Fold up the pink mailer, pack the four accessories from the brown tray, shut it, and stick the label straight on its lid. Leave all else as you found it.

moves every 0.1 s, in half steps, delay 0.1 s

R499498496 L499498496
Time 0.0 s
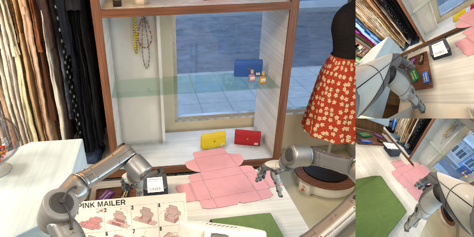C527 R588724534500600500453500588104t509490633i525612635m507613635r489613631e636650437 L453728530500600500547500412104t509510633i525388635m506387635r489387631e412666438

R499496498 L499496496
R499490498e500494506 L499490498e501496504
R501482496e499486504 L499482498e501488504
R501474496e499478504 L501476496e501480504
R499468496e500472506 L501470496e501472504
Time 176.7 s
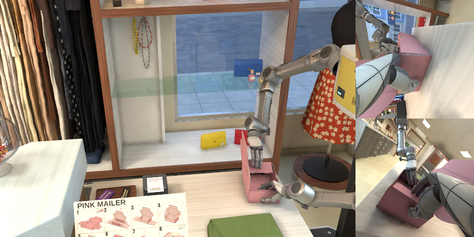C527 R599761627493592462493462408041t514522634i525579636m507579636r489580632e636677733 L595772573430571512492508401003t519451630i524432634m506431635r489430631e681699488

R502512489535502509500i500500499m500499500 Lt503471483
R503512490535504509500 Lt503471483
R501514491534504511500i499500500 Lt503471483
R501516491534504511500t500502499 Lt503471483
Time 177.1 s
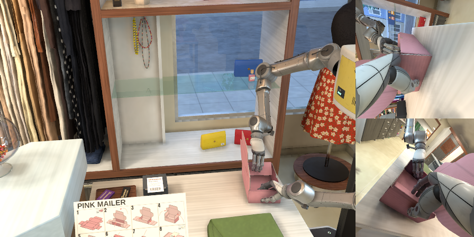C527 R599764627486598487492486401041t514522635i525578635m506579636r489580632e626670727 L595772573430571512492508401003t519451630i524432634m506431635r489430631e681699488

R504518492532504512500 Lt503471483
R502518493531506514500 Lt503471483
R502514493524504513500 Lt503471483
R501506496513502506500 Lt503471483
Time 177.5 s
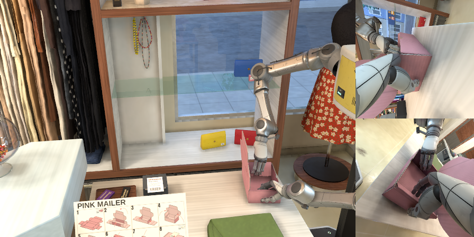C527 R599768626477597512489509401040t514522634i524579635m506579636r489580632e618669718 L595772573430571512492508401003t519451630i524432634m506431635r489430631e681699488

Ri501500500 Lt503471483
Rt500503500 Lt503471483
R502500499 Lt503471483
R502502499499500503500t500501500m500496500r500496500 Lt503471483
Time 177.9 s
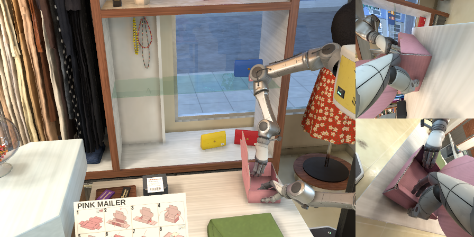C527 R599769626474595517487514402040t514522634i525579635m506579636r489580632e616669715 L595772573430570512492508401003t519451630i524432634m506431635r489430631e681699488

R501502502496498508500t500499500m500494500r500494500 Lt503471483
R499504504495496510500m500494500 Lt503471483
R500504506495496508500t501517497i499492498m500496498r500496500 Lt503471483
R500504506495498508500t501511498i499495499m500499498 Lt503471483
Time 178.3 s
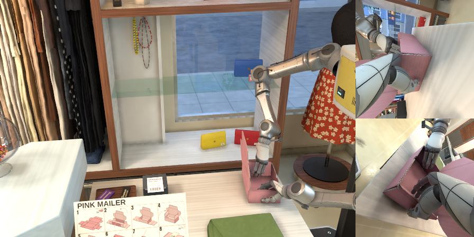C527 R599769627469594514488511401039t514522634i525578635m507575636r489574632e619671717 L595772573430570512492508401003t519451630i524432634m506431635r489430631e681699488

R500504506493498511500t500508499i500496500m500499499 Lt503471483
R501504504493496511500t500506499i500497500m500499500r500498500 Lt503471483
R501504504495496510500t500506499i500495499 Lt503471483
R499504504495498510500t500507499i499494499m500497500r500498500 Lt503471483
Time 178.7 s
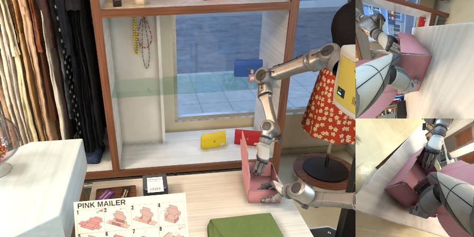C527 R599770628462592509490506401029t515529633i525575635m507573635r489571632e625676722 L595772573430570512492508401003t519451630i524432634m506431635r489430631e681699488

R499504504493498511500t500508499i499493499 Lt503471483
R499504504493498509500t499509498i499492498m500497499r500498500 Lt503471483
R500506506493498509500t499510498i499491498m500496499e526518512 Lt503471483
R498506507495496510500t499511498i499490498m500495499r500498500 Lt503471483
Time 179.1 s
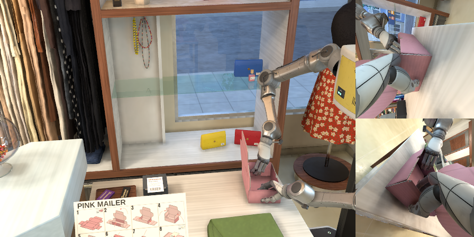C527 R598770629456589504491500400024t516532633i525573635m507572635r489569632e631680725 L595772573430571511492508401003t519451630i524432634m506431635r489430631e681699488

R498506507495496510500t499510498i499490498m500495499 Lt503471483
R498506507493498511500t499511497i499488497m500494498r499498500 Lt503471483
R498506507493498511500t499512497i499487497m499492498r499498500 Lt503471483
R496506508496498508500t499513496i499486496m499492497r500497499 Lt503471483
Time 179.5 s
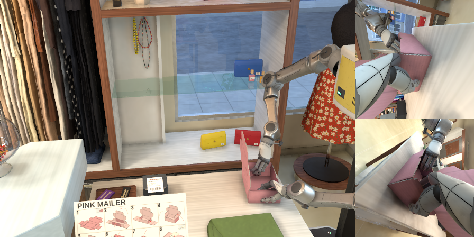C527 R598771629449586499494495400020t516535633i525572635m507571635r489568632e637684728 L595772573430571511492508401003t519451630i524432634m506431635r489430631e681699488

Rt498514496i498486496m499492497r500495498 Lt503471483
Rt498514496i498485496m500491497 Lt503471483
R497502503t498515495 Lt503471483
Rt498516495i498485495m500491497 Lt503471483
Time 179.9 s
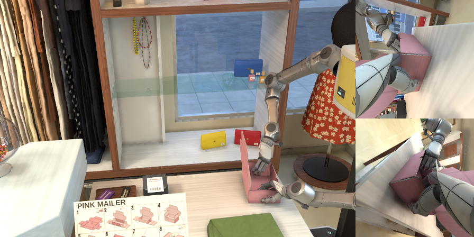C527 R598771630447585497495494400017t516537633i525570635m506569635r488566631e641686729 L595772573430571511492508401003t519451630i524432634m506431635r489430631e681699488

Rt498518494i498484495 Lt503471483
Rt498519493m500490496 Lt503471483
Rt498519493i498483494r501496499 Lt503471483
Rt498520493i497483494m499490496 Lt503471483
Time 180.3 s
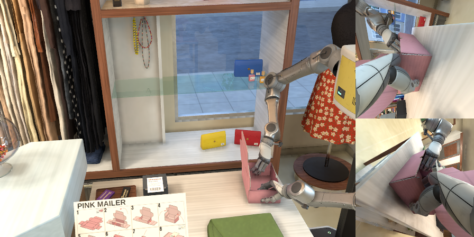C527 R598771630447585498495494400015t517537632i526569635m507568635r488566631e641686729 L595772573430571511492508401003t519451630i524432634m506431635r489430631e681699488

Rt498521493i497482494m499489496 Lt503471483
Rt498522492r500495498 Lt503471483
R499502503497500503500t498524491i498481493m499488495 Lt503471483
R499504503494498506500t498525490i497481492 Lt503471483
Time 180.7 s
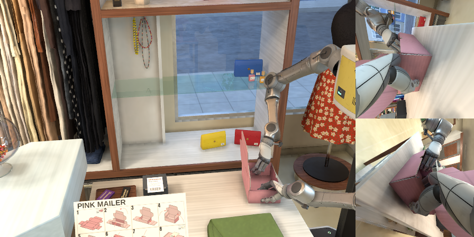C527 R598771630447584497495494400013t517538633i525567635m507567635r489565631e641686729 L595772573430571511492508401003t519451631i524432634m506431635r489430631e681699488

R499504504493496509500t498526489i497480492m499488494 Lt503471483
R499506504493496509500t497526489m500488494 Lt503471483
R499506504493496509500t497526489i497480492m500487494 Lt503471483
R501506504493496511500t497526489i497479492r500494498 Lt503471483
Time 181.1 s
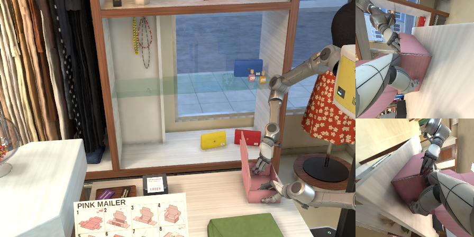C527 R598771630442581492499489401010t517540632i526566635m507566635r489565631e648691731 L595772573430571511492508401003t519451631i524432634m506431635r489430631e681699488

R501508504493496511500t497526489i497479491m499486494 Lt503471483
R501510502496496512500t497527488m499486493 Lt503471483
R503512501496498512500t497527488i495480491r500493498 Lt503471483
R502512499498500511500t496527488i495480491 Lt503471483
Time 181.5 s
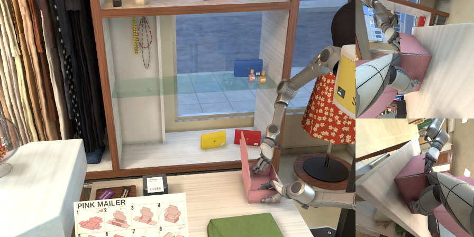C527 R598772631435575487504486401007t517542631i526564634m507564635r489565631e661698731 L595772573430571511492508401003t519451631i524432634m506431635r489430631e681699488

R503514501499500509500t496527488m499487493r500492497 Lt503471483
Rt496528487i498480491m499486493 Lt503471483
Rt504532483i498481492m499489495r500494498 Lt503471483
Rt504532483i498482492 Lt503471483
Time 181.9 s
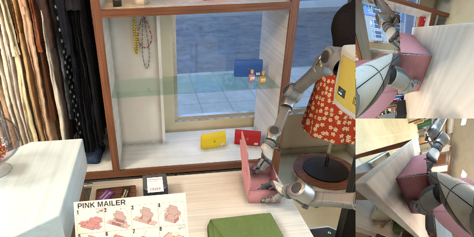C527 R598772631433573487504485401003t518543631i524562634m507563634r489564631e669703729 L595772573430571511492508401003t519451630i524432634m506431635r489430631e681699488

Rt503531484 Lt503471483
Rt503530484 Lt503471483
Rt503530484 Lt503471483
R501510496498498507500t503530484 Lt503471483
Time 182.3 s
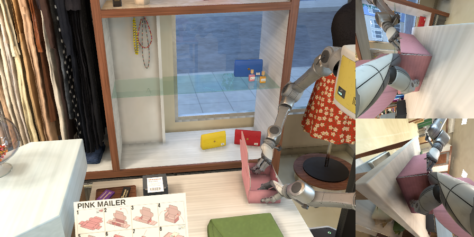C527 R598772631433573487503486401003t518544631i523562634m507564635r489565632e668702730 L595772573430571511492508401003t519451630i524432634m506431635r489430631e681699488

R502512495498498511500t503530484 Lt503471483
R502514495499498515500t503530484 Lt503471483
R503516497502498518500t503531484 Lt503471483
R502518495501496521500t503530484r500493497 Lt503471483
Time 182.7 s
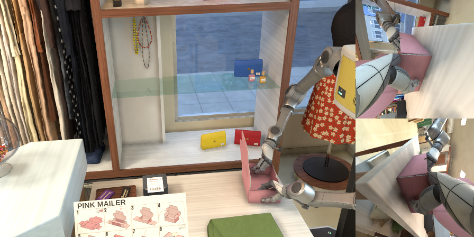C527 R598772632431571487503485401003t518544631i523563634m507564635r489566632e673705728 L595772573430570511492508401003t519451630i524432634m506431635r489430631e681699488

R505522492502494523500t503529484 Lt503471483
R513526489499496515500t503528485 Lt503471483
R524534479t502525485r499490496 Lt503470483i499519493m500511496
R531536474489498500500t502524486i497476490 Lt503470483
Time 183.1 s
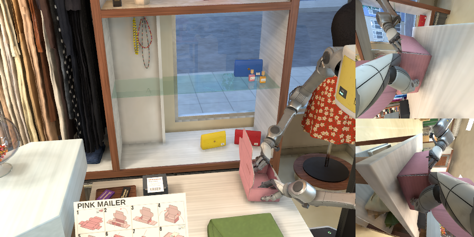C527 R594770634423563490506491401003t519549630i524568635m508569636r489570633e679708726 L595771574427567511493508401003t519450630i523431634m506431635r488431631e683702490

Rt502524486 Lt503470483
Rt502524486r500490496 Lt503470483
Rt502525486 Lt503470483
Rt502525486 Lt503470483
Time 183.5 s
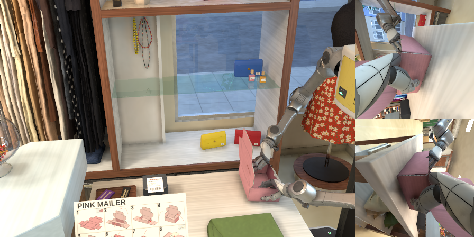C527 R594770634423562489506491401003t519549630i523568635m508569636r489570633e680709725 L595771574426567511493508401003t519450631i524431634m507431635r488431631e684702490

R535536473490500495500t502525486r500491497 Lt503470483
R535532473491500493500t502525485 L496526489499504503500t503470483
R534528471490500491500t502524486 L496524489498506501500t503470482
R536524466488498491500t502523486i499474490 L498522488496506501500t503471483
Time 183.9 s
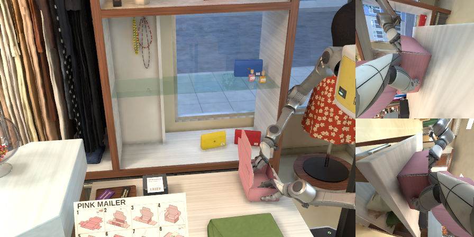C527 R593771635425566491504490401003t519550629i523569635m508570637r489572633e676707728 L595771574428569511493508401003t519449631i525430635m507430635r488430631e683702490

R536514466492494496500t502524486 L500516487498504501500t503471483
R524504472499496503500t503527485 L498510488499504504500t503471483
R513504478499498504500t503528484 Lt503471483
R510504481t503529484i498480491r500493498 Lt503471482
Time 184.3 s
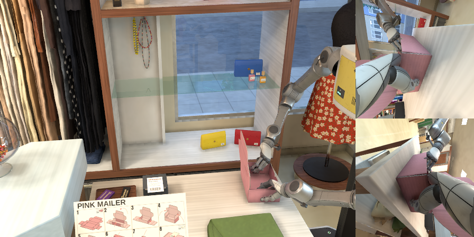C527 R597772633432572488503486401003t518545631i524563635m507565635r489567632e670703730 L595772574432573512491508401003t519449631i525430635m507430635r489429631e678698488

Rt503530484 Lt503471482
Rt503530484 Lt503471482
Rt503530484r500493498 Lt503471482
Rt503530483 Lt503471482
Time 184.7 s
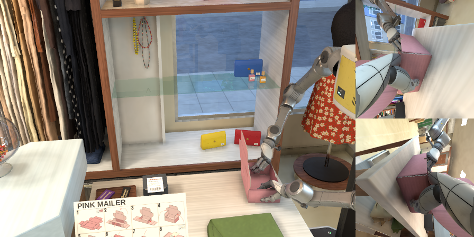C527 R597772633431571487504486401003t518544631i524563634m507564635r489566632e671704730 L595772573432572513491508401003t519449631i525431635m507430635r489429631e679697487

Rt503530483e532522482 Lt503471482
Rt503530483r500493497 Lt503471482
Rt503530484e539526479 Lt503471482
Rt503530484e543528478 Lt503471482
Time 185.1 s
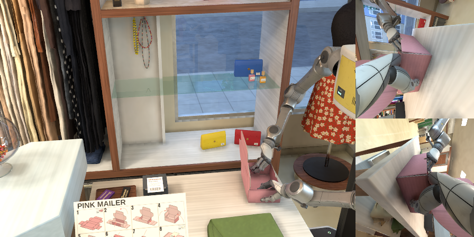C527 R597772633431571487504486401003t518544631i524562634m507564635r488565632e672704729 L595772573432572513491508401003t519449631i525430635m507430635r489429631e679697488

Rt503530484e539526479 Lt503471482
Rt503530484e537524478 Lt503471482
Rt503530484e537524478 Lt503471482
Rt503530484e535524479 Lt503471482
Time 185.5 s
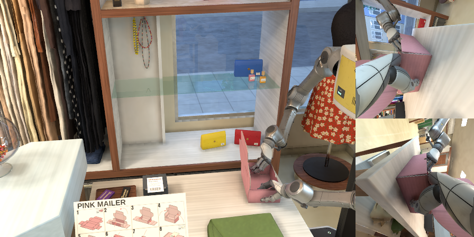C527 R597772632431571487504486401003t518544631i524562634m507564635r488565632e677707727 L595772573432572512491508401003t519449631i525431635m507430635r489429631e679697487

Rt503530484 Lt503471482
Rt503530484e524516483 Lt503471482
Rt503530484 Lt503471482
Rt503531484 Lt503471482
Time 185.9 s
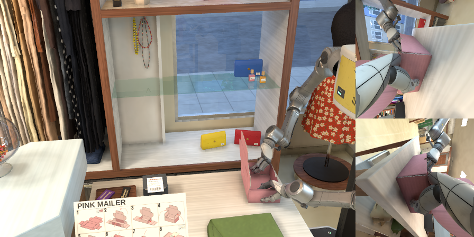C527 R597772632431571487504486401003t518544631i524562634m507564635r488565631e680709726 L595772573432572512491508401003t519449631i525431635m507430635r489429631e679697487

Rt503531484 Lt503471482
Rt503531484 Lt503471482
R507506491499498504500t503531484 Lt503471482
R505510492498498507500t503531484 Lt503471482
R506512494499498509500t503531484 Lt503471482
R506514494499496509500t503531484 Lt503471482
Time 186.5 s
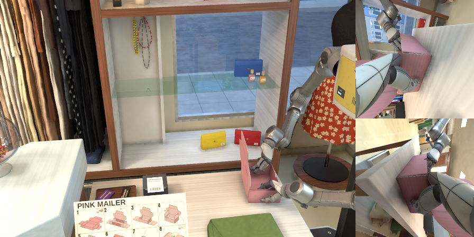C527 R597772632430570486505485401003t518544631i524562634m507563635r488565631e681709726 L595772573432572512491508401003t519449631i525431635m507430635r489429631e679697487

R505516496500496511500t503531484 Lt503471482
R505520496500496513500t503531484 Lt503471482
R506522498501496515500t503531484 Lt503471482
R504524499499494515500t503531484 Lt503471482
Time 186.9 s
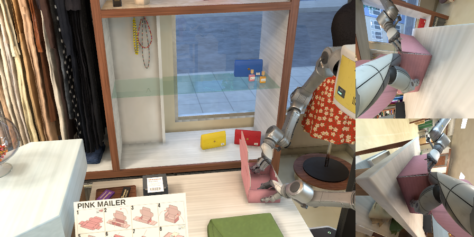C527 R597772632430570486506486401003t518544631i524562634m507563635r488565631e681709726 L595772573432572513491508401003t519449631i525430635m507430635r489429631e679697488

R504524499499494515500t503531484 Lt503471482
Rt503531484 Lt503471482
Rt503531484 Lt503471482
Rt503531484 Lt503471482
Rt503531484 Lt503471482
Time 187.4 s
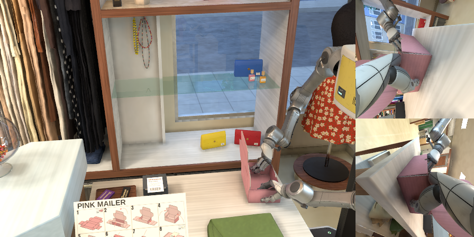C527 R597772632430570486506486401003t518544631i524562634m507563635r488565631e681709726 L595772573432572513491509401003t519449631i525430635m507430635r489429631e678697488

Rt503531484 Lt503471482
Rt503531484 Lt503471482
R504524499500496517500t503531484 L497510499497498503500t503471482
R504526499499496520500t503531484 L497512499498498501500t504471482
R504526499499494522500t503531484 L497512497498498501500t504470482
Rt503531484 Lt504470482
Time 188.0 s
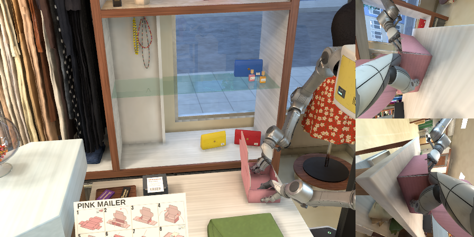C527 R597772632429570486506486401003t518544631i524562634m507563635r488565631e681709725 L595772573433573513491508401003t519450631i525431635m507430635r489429631e677696487

R504528499500494523500t503531483 Lt504470482m499511495
Rt503531483 L497512499499498503500t504470482
R504528499498494524500t503531484 Lt504470482
Rt503530484 Lt504470482
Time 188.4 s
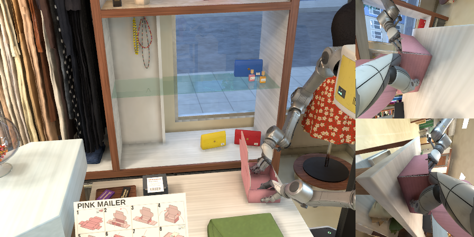C527 R597772632429569487506487401003t518544631i525562634m507564635r488565631e682709725 L595772573433573513491509401003t519449631i525431635m506430635r489430631e677696487

Rt503530484 Lt504470482r500506498
Rt503530484 Lt503470482
Rt503530484 Lt503470482m500511496
Rt503530484 Lt503470482
Rt503529485i497482492 Lt503470482
R502528499t502524489i498485494m499491496r500495498 Lt503470482
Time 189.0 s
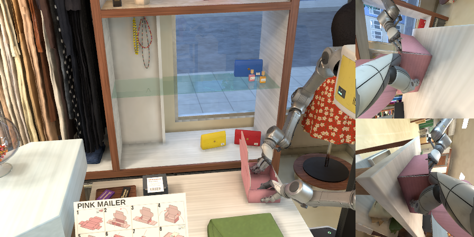C527 R597772632429569487505487401003t518544631i524562634m507564635r488565631e682710725 L595772573433573513491509401003t519449631i525431635m507430635r489429631e677696487

Rt502521491i498487494m499492496 Lt503470482
R501528497499492526500t501518492i499488495m499493496r500496498 Lt503470482
Rt501517493i499489495 Lt503470482
Rt501516494i499490496m499494497 Lt503470482r500505499
Rt501515495i499491496r500497499 Lt503470482
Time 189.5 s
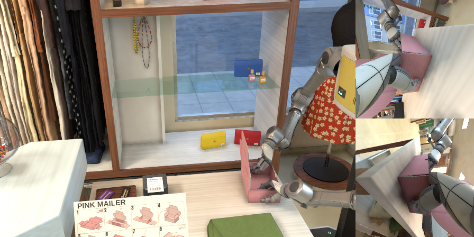C527 R597772632429569487506487401004t518543631i525563634m507564635r488565631e682710725 L595772573433573513491509401003t519449631i525431635m507430635r489429631e677696487

Rt501515495 Lt503470482
Rt501515495 Lt503470482r500506498
Rt501515495 Lt503470482
Rt501514495i499492497m500495498 Lt503470482
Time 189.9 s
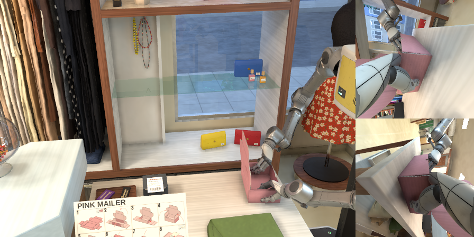C527 R597772632429569486506487401004t517542632i525562634m506563635r488565631e682710725 L595772573433573513491509401003t519449631i525431635m507430635r488429631e677697487

Rt501514495 Lt503470481
Rt501514495 Lt503470481
Rt501514495 Lt503470481
Rt501514495 Lt503470481
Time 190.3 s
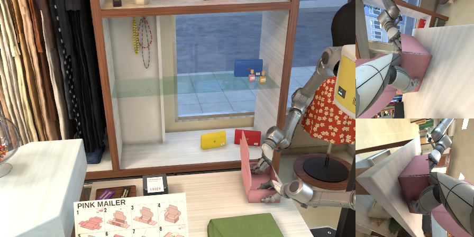C527 R597772632428569486506487401004t517542632i525562634m507563635r488565631e683710725 L595772573433573513491509401003t519449631i525431635m507430635r488429631e677696487

R500516500500496517500t501514495 L499508498t503470481
R499502498500498506500t501514495 L501500497500500500500t503470481
R501490496499498504500t501514495 L501492497t503470482
R500478494t501513495 L501482497t503470482
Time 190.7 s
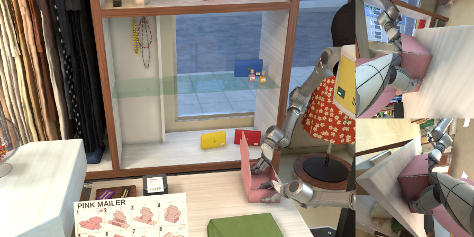C527 R597772632431571488505488401004t518543632i525563635m507564635r488565631e680709726 L595772573434574513490509401003t519449631i525430635m507430635r488429631e677696487

R499466485496496508500t501515494i498490496m500493497 L507470489499496503500t503470481
R497464475498492505500t501515494 L511466477501492502500t503470481r500505499
R492468465499490504500t501515494 L508470469501490502500t503470481
R490474461499490503500t501516494 L506474464500490500500t503470481
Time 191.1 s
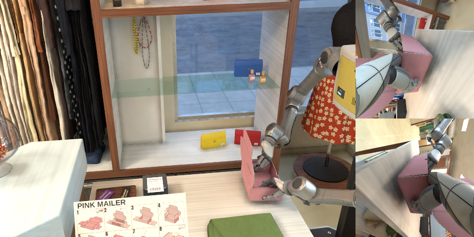C527 R596766628429569485509487401004t517543632i524563634m507564635r488565631e677707728 L596766569433573510494508401003t519450631i525431635m507430635r488430631e679693483

R487480458498490501500t501516494i499491497 L507480461502490499500t503470481
R486486456498490501500t501516494 L509486461502490499500t503469481
R489492453498488501500t501516494 L510492458500488500500t503469481m499510496
R489494453500488500500t501516494 L510494458501488502500t503469481
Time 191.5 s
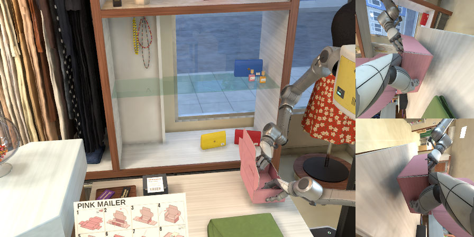C527 R593762619430569479516487402004t517542632i525562635m507563635r488565631e666705726 L597762560433574505501508400003t519450631i525431635m507430635r488430631e685689478

R487496453500488500500t501516494 L510496458501488502500t504469480
R488496455500488500500t501516494 L510496458500488500500t503469480
R492496467t501516494 L508498469500490500500t503469480
R497498486t501516494 Lt503469481
